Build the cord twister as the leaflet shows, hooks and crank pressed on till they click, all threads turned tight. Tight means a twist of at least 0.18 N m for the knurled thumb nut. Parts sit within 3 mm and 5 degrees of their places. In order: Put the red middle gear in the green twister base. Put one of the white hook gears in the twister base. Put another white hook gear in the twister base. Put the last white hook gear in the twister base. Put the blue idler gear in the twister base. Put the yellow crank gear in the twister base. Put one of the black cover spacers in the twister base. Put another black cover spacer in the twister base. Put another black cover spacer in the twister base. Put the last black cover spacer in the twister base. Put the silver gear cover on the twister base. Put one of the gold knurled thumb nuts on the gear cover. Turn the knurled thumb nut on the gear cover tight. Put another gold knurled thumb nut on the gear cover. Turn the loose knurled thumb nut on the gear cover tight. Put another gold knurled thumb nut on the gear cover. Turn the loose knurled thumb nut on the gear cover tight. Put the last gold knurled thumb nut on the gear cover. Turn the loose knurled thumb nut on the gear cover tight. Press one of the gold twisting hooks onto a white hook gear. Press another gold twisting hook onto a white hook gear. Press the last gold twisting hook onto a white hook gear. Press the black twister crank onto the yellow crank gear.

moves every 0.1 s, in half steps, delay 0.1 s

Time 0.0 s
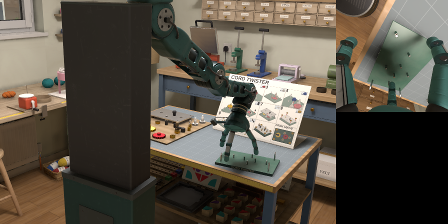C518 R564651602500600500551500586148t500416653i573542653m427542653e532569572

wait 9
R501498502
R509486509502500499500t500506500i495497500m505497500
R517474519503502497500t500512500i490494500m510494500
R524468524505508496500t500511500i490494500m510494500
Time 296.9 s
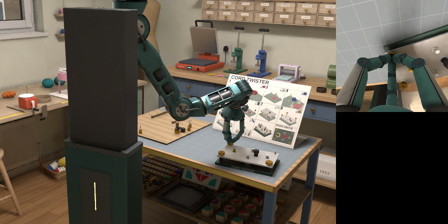C518 R564649630500600500504500400005t500489652i509505652m491505652e504606594

R498512501500622500500
R498510501500620500500
R499506502499604498500
R501494502499522498500
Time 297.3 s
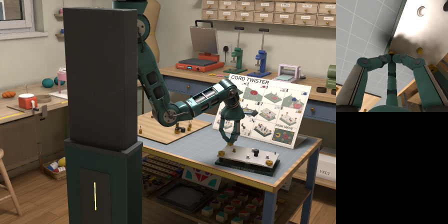C518 R564649630499600500428499431004t500489652i509505652m491505652e494611595

R501484502500434500500t500500501
R502484499500394500500
R502494499502384499500
R502512499502382499500
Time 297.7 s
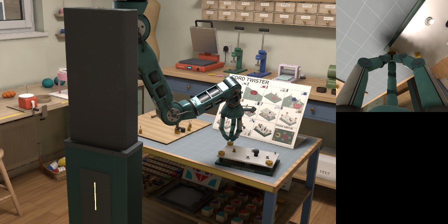C518 R564647630499600499475499403005t500489653i510506653m491505653e499609594

R502524501502398499500
R502518501502482499500
R500512500500570500500t500499500
R500514500498610501500
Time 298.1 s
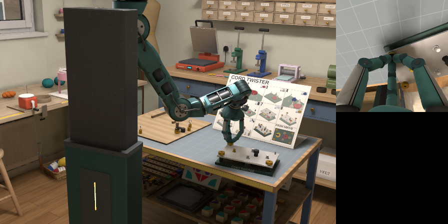C518 R564649631500600500503500400004t500490652i509505652m491505652e504606594

R500512500498620501500
R500510500500622500500
R500506500501604498500
R500494500499522498500
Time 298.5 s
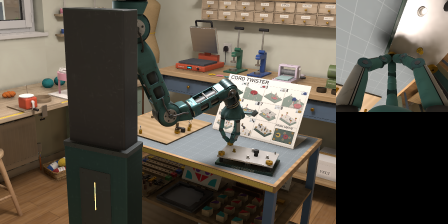C518 R564649631499600500428499431004t500490652i509505652m491505652e494611594

R500484500500434500500
R502484499500392500500
R502494499501384498500
R502512501502382499500
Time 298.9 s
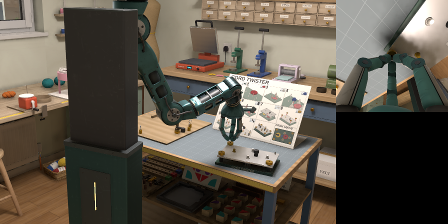C518 R564647630499600499475499403005t500489652i510506653m491505653e499609594

R502524501500398500500
R502518501500482500500
R500512500500570500500
R500514500500612500500
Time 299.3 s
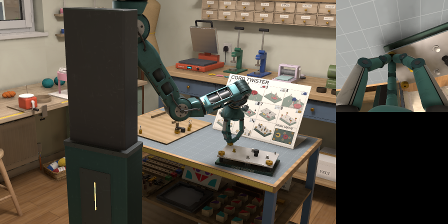C518 R564649630500600500504500400005t500489652i509505652m491505652e504606594

R500512500500620500500
R498510501500620500500
R500506500499604498500
R500494500499522498500
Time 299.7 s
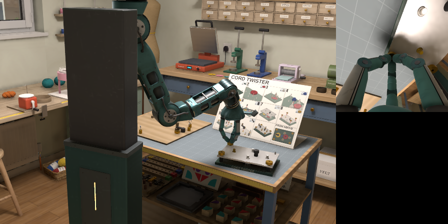C518 R564649630499600500434499425005t500489652i509505652m491505652e496610594

R500484500499434498500
R502484499500392500500
R502494499502384499500
R502512501502382499500
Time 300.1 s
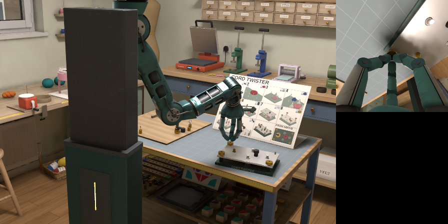C518 R564647630500600499486499401005t500489652i510506653m491505653e501608594

R502524501500398500500
R502518501500482500500
R500512500500570500500
R500512500500612500500
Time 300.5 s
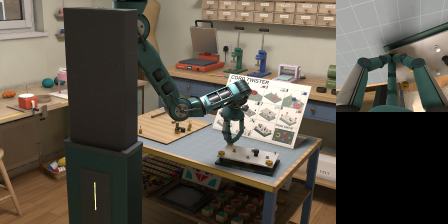C518 R564649630500600500504500400005t500489652i509505652m491505652e504606594

R500512500500620500500
R500510500500622500500
R500506500499606498500
R500494500499522498500
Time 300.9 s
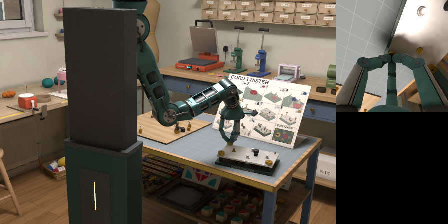C518 R564649630499600500428499431005t500489652i509505652m491505652e494611595

R500484500499432498500
R502484499500392500500
R502494499502384499500
R502512501502382499500
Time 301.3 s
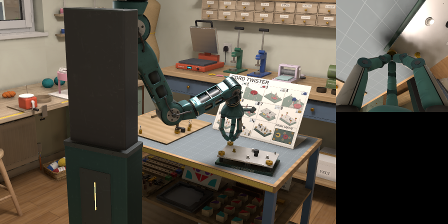C518 R564647630500600499486499401005t500489652i510506653m491505653e501608594

R502524501502398499500
R502518501500482500500
R500512500500570500500
R500514500500612500500
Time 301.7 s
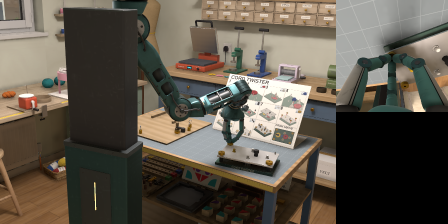C518 R564649630500600500514500401005t500489652i509505652m491505652e506605595

R500512500500620500500
R500510500498620501500
R500506500499604498500
R500494500499522498500
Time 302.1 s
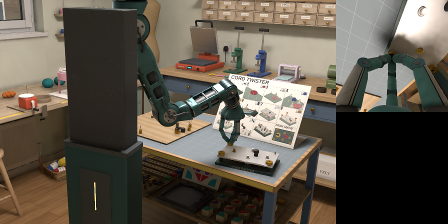C518 R564649630499600500434499425005t500489652i509505652m491505652e496610594

R500484500500434500500
R504484499500394500500
R502494499502384499500
R502512501502382499500
